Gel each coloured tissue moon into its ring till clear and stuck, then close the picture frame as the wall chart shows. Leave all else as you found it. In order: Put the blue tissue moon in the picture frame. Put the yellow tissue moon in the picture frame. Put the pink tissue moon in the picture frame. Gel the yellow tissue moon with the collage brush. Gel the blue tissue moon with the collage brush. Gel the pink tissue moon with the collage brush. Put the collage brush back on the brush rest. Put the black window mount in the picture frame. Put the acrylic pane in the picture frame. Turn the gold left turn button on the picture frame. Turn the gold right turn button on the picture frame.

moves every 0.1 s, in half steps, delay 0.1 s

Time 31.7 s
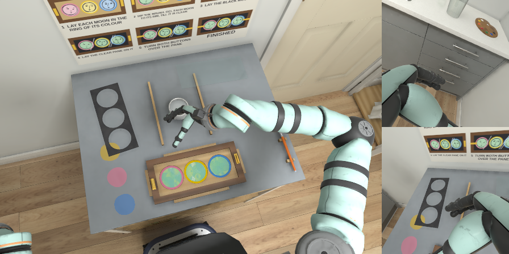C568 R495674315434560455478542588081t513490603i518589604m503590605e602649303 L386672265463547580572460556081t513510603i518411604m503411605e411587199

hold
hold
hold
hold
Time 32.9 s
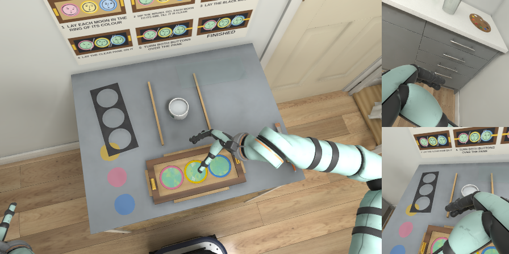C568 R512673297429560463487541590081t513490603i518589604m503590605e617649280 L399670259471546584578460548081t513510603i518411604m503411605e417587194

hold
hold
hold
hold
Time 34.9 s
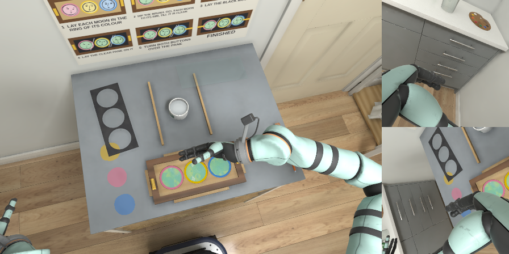C568 R506657293407473474467592522081t513490603i518589604m503590605e623660273 L397672262471547584577460549081t513510603i518411604m503411605e417587194

R527444536383534552500e520540472
R541452556372534552500e520542468
R554470569367534555500e520544463
R567490581361534558500e522540460
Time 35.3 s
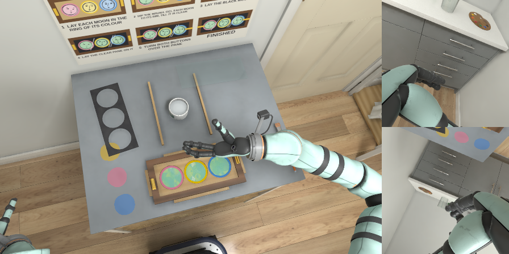C568 R513647305423445532436567462081t513490603i518589604m503590605e626665268 L397672262471547584578460549081t513510603i518411604m503411605e417587194

R578516584358534560500
R587544580356534560500
R589568567357532562500
R588586550359532563500
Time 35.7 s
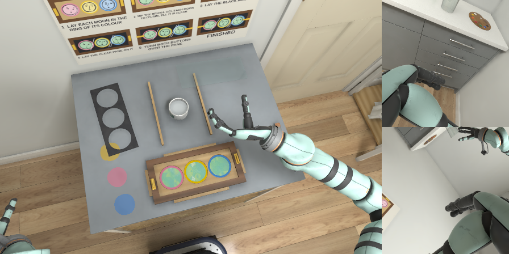C568 R532655325457492590413477456081t513490603i518589604m503590605e632672259 L397672262471547584578460549081t513510603i518411604m503411605e417587194

R587600531362534564500e521528452
R582604508367536561500e520526450
R574602488373538559500
R568594471380540555500
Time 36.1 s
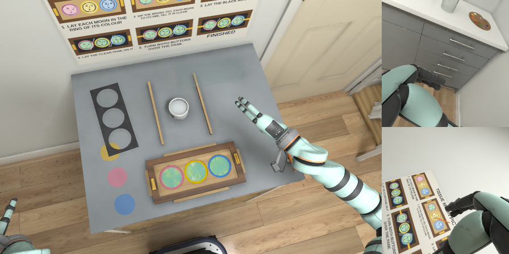C568 R553683329463569562443431544081t513490603i518589604m503590605e638678245 L397672262471547584578460549081t513510603i518411604m503411605e417587194

R561582456387540552500e521504456
R554568446395538545500e520502459
R545554442407536537500e518496464
R535542440416532533500e516492470
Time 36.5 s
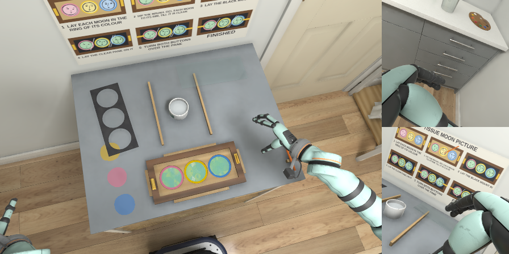C568 R563698318447583516479469593081t513490603i518589604m503590605e642679238 L397672262471547584578460549081t513510603i518411604m503411605e417587194

R529530441427528528500e513492473
R522522446436526520500e512492479
R517514454448520517500e509492482
R513508462460514513500e507492487
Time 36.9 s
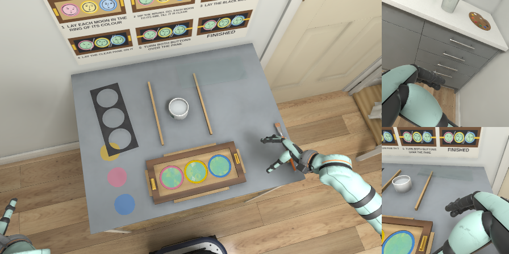C568 R569705304429569485503524597081t513490603i518589604m503590605e646677230 L397672262471547584578460549081t513510603i518411604m503411605e417587194

R509504473470510508500e505494493
R506500481480506505500e503496496
Re501498497
R500498496497500499500
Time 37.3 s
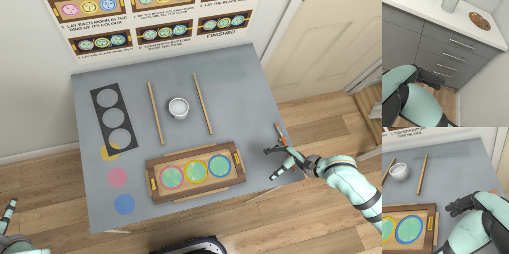C568 R570705300425563478506539592081t513490603i518589604m503590605e646676228 L397672262471547584578460549081t513510603i518411604m503411605e417587194

hold
hold
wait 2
R499496498
R500494496
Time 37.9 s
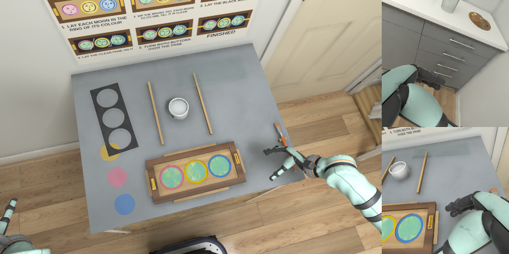C568 R570706300426563478506540592081t513490603i518589604m503590605e647676229 L397672262471547584578460549081t513510603i518411604m503411605e417587194

R500494496
hold
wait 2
L498498496504498498500
L496498496510492493500
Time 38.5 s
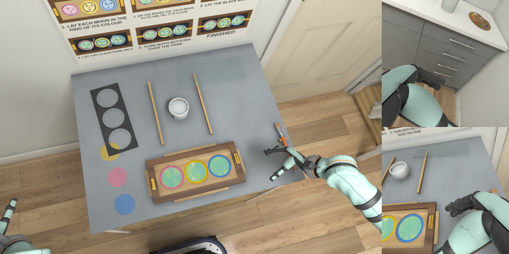C568 R570705299426563478506540592081t513490603i518589604m503590605e647675229 L397672262471547584578460549081t513510603i518411604m503411605e417587194

L492498493518484487500
L487500491526476480500
L483502488534468474500
L482506487544460467500e461534470
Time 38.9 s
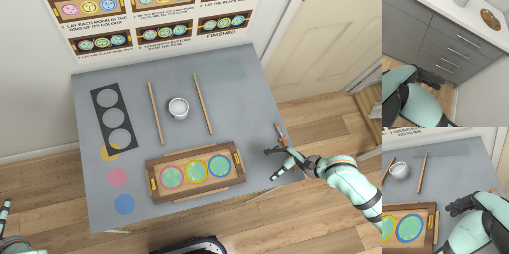C568 R570705299426563478506540592081t513490603i518589604m503590605e647675229 L395672261464537586564443552081t513510603i518411604m503411605e412590190

L483510484550452462500e454544465
L483518479554444455500e453552463
L485526478559438448500e453560463
L490534480561432443500e451572464
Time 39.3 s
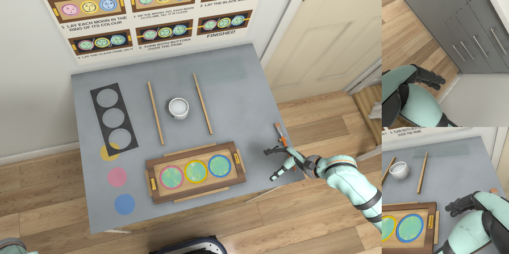C568 R570705299426563478506540592081t513490603i518589604m503590605e647675229 L390675257439519577520410539081t513510603i518411604m503411605e401602182

L499544480563426438500e454582465
L509554482563420433500e457592468
L523558488561416429500e462602474
L538562495558412424500e469608482
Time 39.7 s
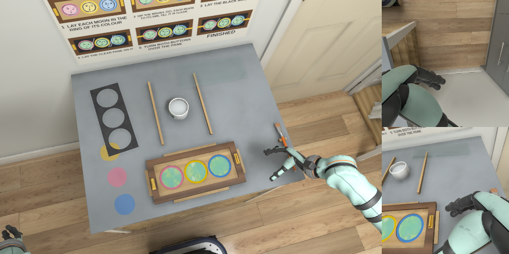C568 R570705299426563478506540592081t513490603i518589604m503590605e647675229 L389684253415524548470405494081t513510603i518411604m503411605e394616176

L553566503554410420500
L571564512548412418500
L581558520541412417500
L592550528535414413500
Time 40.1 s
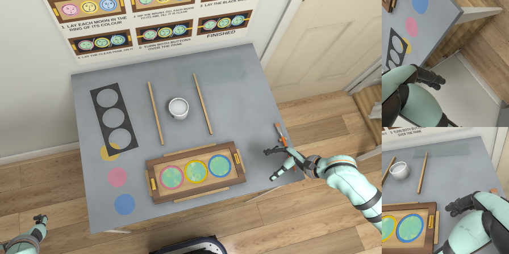C568 R570705299426563478506540592081t513490603i518589604m503590605e647675229 L401701252424565506450448431081t513510603i518411604m503411605e388642173

L602540534529416414500
L606528539523420415500e522612522
L607516541516426416500e531608527
L605506540509432420500e536594531
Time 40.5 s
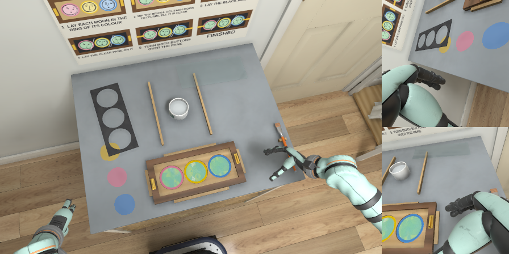C568 R570705299426563478506540592081t513490603i518589604m503590605e647675229 L425711260482598492488490401081t513510603i518411604m503411605e391667177

L599496538503440425500e539582534
L594488536498446429500e541574533
L585484532496452437500e541564533
L574482528495460445500e539552530
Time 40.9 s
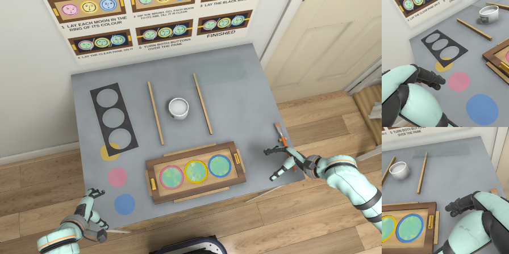C568 R570705299426563478506540592081t513490603i518589604m503590605e647675229 L449711269542591500530486406081t513510603i518411604m503411605e399686185

L563480523494468452500e535544525
L551482517494474461500
L539484512495480471500
L526488507496486479500
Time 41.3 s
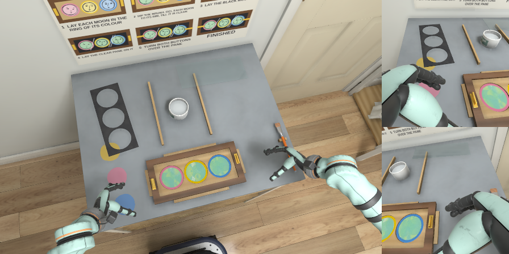C568 R570705300426563478506540592081t513490603i518589604m503590605e647675229 L466707275572568511546465418081t513510603i518411604m503411605e408696192

L513492503498494487500
hold
L499496498500500500500
hold
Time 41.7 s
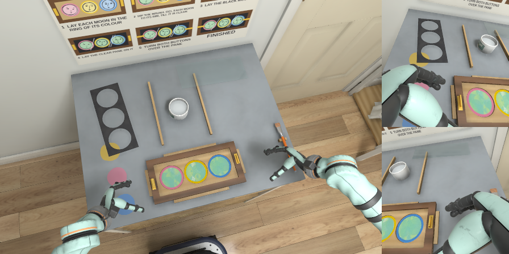C568 R570705299426563478506540592081t513490603i518589604m503590605e647675229 L469705276577563513546460421081t513510603i518411604m503411605e409697193

hold
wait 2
L500496496
hold
hold
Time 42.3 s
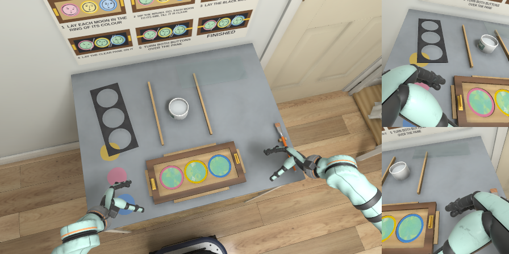C568 R570705299426563478506540592081t513490603i518589604m503590605e647675229 L469705276576563513546460421081t513510603i518411604m503411605e409697193

hold
Lm500501500
Li498500500m500516499
Li497500500m500537488
Li496500500m501546468
Li497500500m502535463
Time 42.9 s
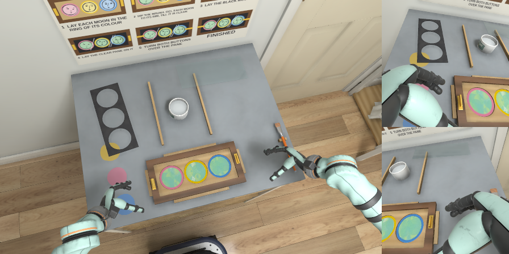C568 R570705299426563478506540592081t513490603i518589604m503590605e647675229 L469705276576563513546460421073t513510603i516411604m503439599e409697193

Lm501515474
hold
Lm500501495
Lm500500496
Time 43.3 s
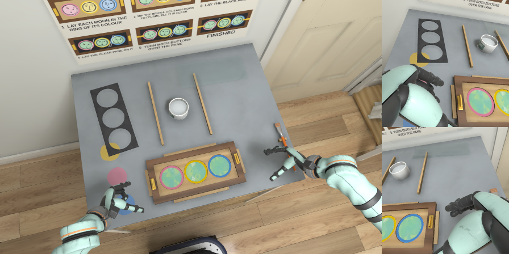C568 R570705299426563478506540592081t513490603i518589604m503590605e647675229 L469705276576563513546460421061t513511603i513411604m505463566e409697193

L496500496499494503500
L490508494497486508500
L485514492495480513500
L482518491493476517500
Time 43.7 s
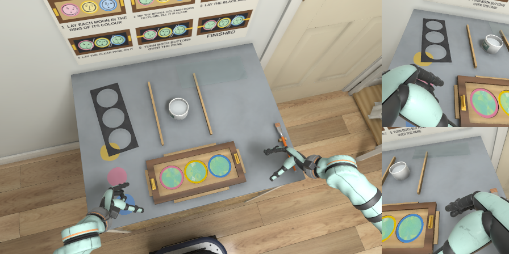C568 R570705299426563478506540592081t513490603i518589604m503590605e647675229 L468706276574565517552461424061t513511603i513411604m505463563e409697193

L480522492494474519500
L480522492494472519500
L480520492494472519500
L480520492492472520500
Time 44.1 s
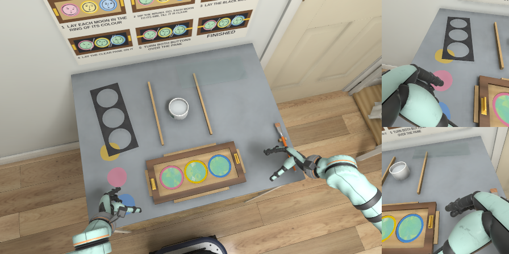C568 R570705299426563478506540592081t513490603i518589604m503590605e647675229 L462712274558576528573467440061t513511603i513411604m505463563e411699194

L482520491492472520500e534528510
L483520493494474519500e553542503
L481522494494474519500e562546498
L481522494494472519500e570548497
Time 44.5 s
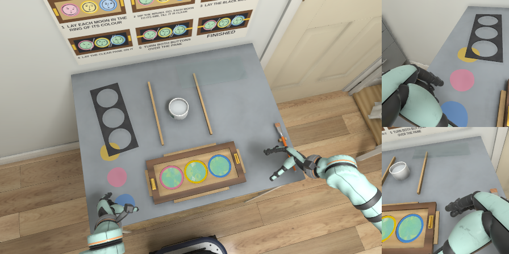C568 R570705300426563478506540592081t513490603i518589604m503590605e647675229 L458717273542584533586474456061t513511603i513411604m505463563e417704195

L482522491492472520500e576544496
L482524491492472520500e576538496
L481524494494472519500e573532495
L481522494494472519500e568526497
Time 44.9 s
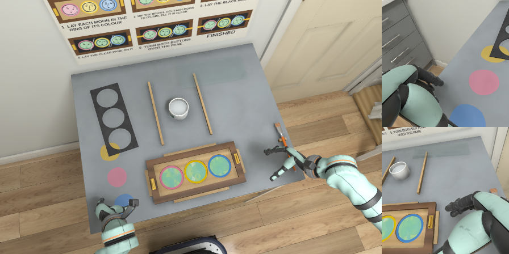C568 R570705299426563478506540592081t513490603i518589604m503590605e647675229 L453723272520591536597487479061t513511603i513411604m505463563e437715193

L480524492491472518500e564520497
L481524494493472517500e558516500
L486520494495476516500e549512500
L487516493495482513500e540508500
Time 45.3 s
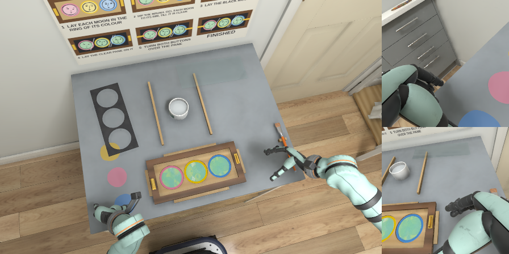C568 R570705300426563478506540592081t513490603i518589604m503590605e647675229 L448729271501594533600499501061t513511603i513411604m505463563e449719193

L491508496497488508500e525504501
L495502498498496505500e510500502
hold
hold
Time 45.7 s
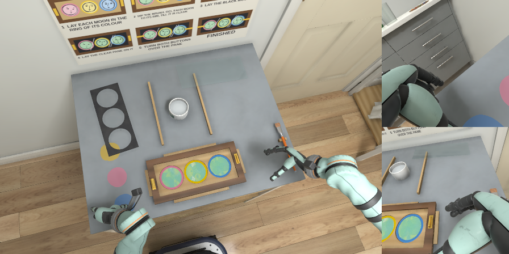C568 R570705300426563478506540592081t513490603i518589604m503590605e647675229 L447731271493595530600505508061t513511603i513411604m505463563e453719193

L499500498
L495508503497498499500
L490518507494498501500e507500510
L491522509494500501500e504500507
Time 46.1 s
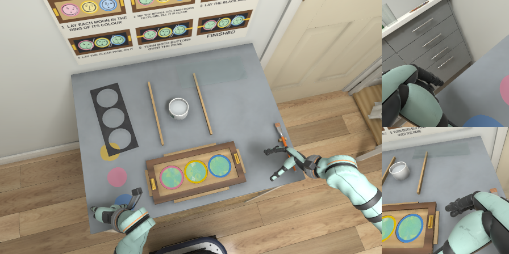C568 R570705299426563478506540592081t513490603i518589604m503590605e647675229 L446732271493595529600505508061t513511603i513411604m505463563e453719194

L492522506496500500500
L494518501498500501500
L496514497
L498508496
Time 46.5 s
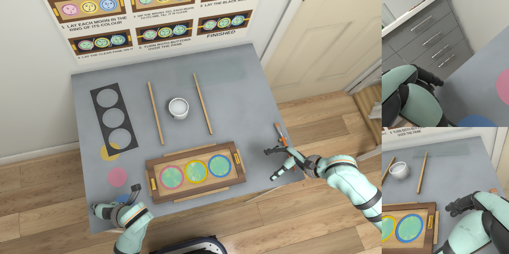C568 R570705300426563478506540592081t513490603i518589604m503590605e647675229 L445737273491596526599507508061t513511603i513411604m505463563e452719194

hold
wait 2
L500500500
L499502498
L499502498
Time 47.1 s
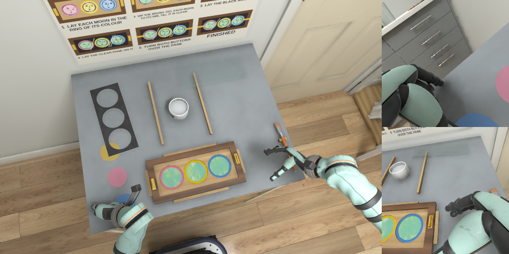C568 R570705299426563478506540592081t513490603i518589604m503590605e647675229 L445738273492596526600506508061t514511603i513411604m505463563e452719194

hold
Lt499500500
hold
L497502499
L487502497t498499500
L477502494
L468502494
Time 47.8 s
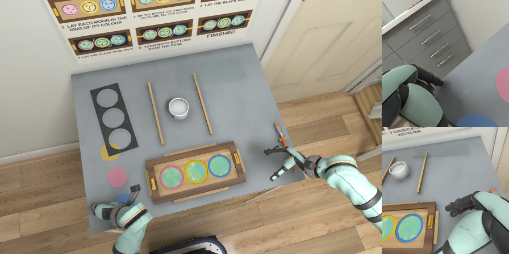C568 R570705300425563478506540592081t513490603i518589604m503590605e647675229 L443738272493596526600506508064t513514602i513411604m505463563e450719194

L462502495t498495502
L460500495e485498492
L462500495t498493502e494500492
L462500495t498492502e494500492
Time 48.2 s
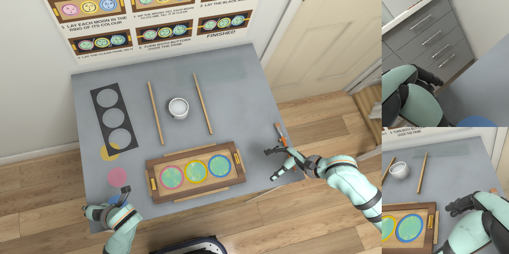C568 R570705299426563478506540592081t513490603i518589604m503590605e647675229 L436739272493596526600505508065t513514602i513411604m505463563e447718192

L462500495
L462502495499500503500t499493503
L462502495t499493503
L462502495
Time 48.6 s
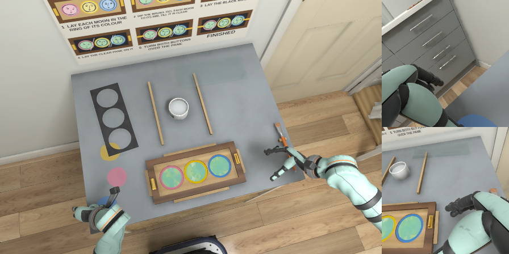C568 R570705299425563478506540592081t513490603i518589604m503590605e647675229 L428738271492596526600506508062t513512602i513411604m505463563e443718190

L460502495
L464502495
L470502495e475492495
L480502496t497493502
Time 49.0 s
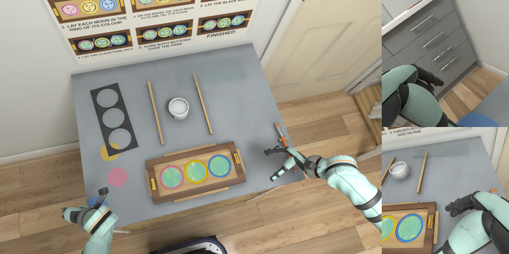C568 R570705299426563478506540592081t513490603i518589604m503590605e647675229 L420738270493596526600505508061t514511603i513411604m505463563e438716189

hold
L497494499
L499486498
L499482498
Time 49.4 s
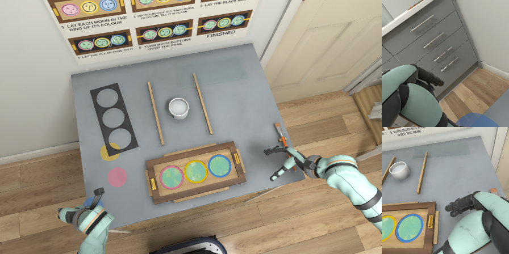C568 R570705299426563478506540592081t513490603i518589604m503590605e647675229 L419738270493596526600506508059t512508604i513411604m505463563e438716189

L498480496t501503499
L498486496t502505499
Lt502505499
Lt501503499
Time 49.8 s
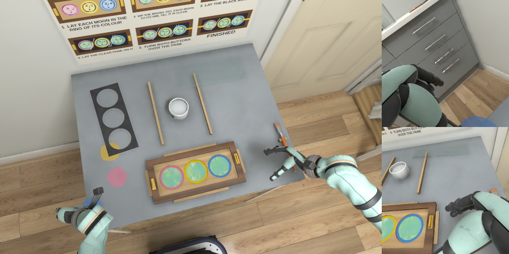C568 R570705299426563478506540592081t513490603i518589604m503590605e647675229 L419735270492596526599506508059t512508604i513411604m505463563e439717189

hold
L499498498501500497500t500498501i500502501
L499498498504498489500t500492501i500508501
L498498496506496481500t500487501i500511501
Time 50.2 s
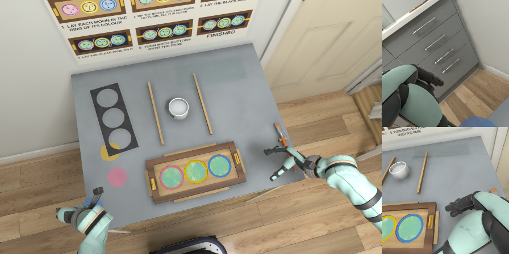C568 R570705300426563478506540592081t513490603i518589604m503590605e647675229 L419735270494596526600505508059t513509604i513412604m505463563e439717189

L497498495509494473500i500512500e507502496
L497500495511494468500t500491500
L498500496511494468500
L498500496509494469500t500497498i500504500
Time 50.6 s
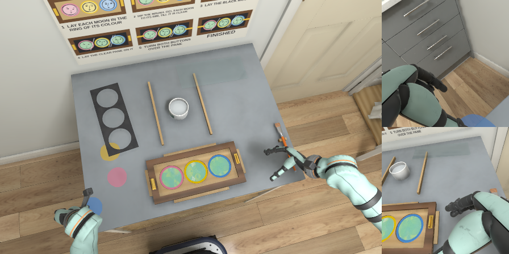C568 R570705299426563478506540592081t513490603i518589604m503590605e647675229 L419735270513594533598482512038t513495606i513426605m505463563e442718189

L497500495510492466500t500502500i500505500e510502502
L497502495510492466500t500497500i500510500m500500498
L497502495511494468500t499500500i500501500m501500500
L499502494511494468500t500495500i500503500m501500500e498500496
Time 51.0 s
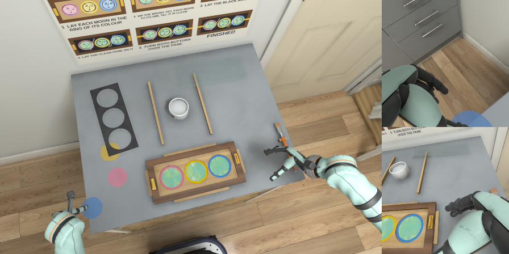C568 R570705300426563478506540592081t513490603i518589604m503590605e647675229 L420735270534585541589457515033t513494605i513434605m505463562e444718189

L499502494509494469500t500498500i500496500m500500501
L497502495509494469500e487496491
L498502496510492466500
L497502495510492466500
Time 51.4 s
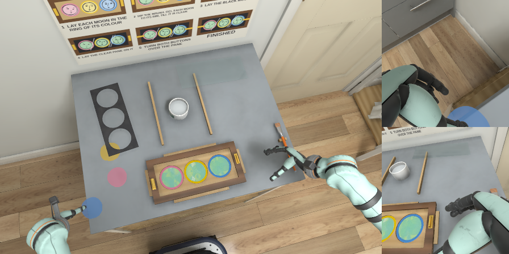C568 R570705300426563478506540592081t513490603i518589604m503590605e647675229 L420736269551571549575436515032t513491605i513431605m505463563e443718187

L500502496511494468500
L500502496511494468500
L500504496509494469500
L503506496509494473500
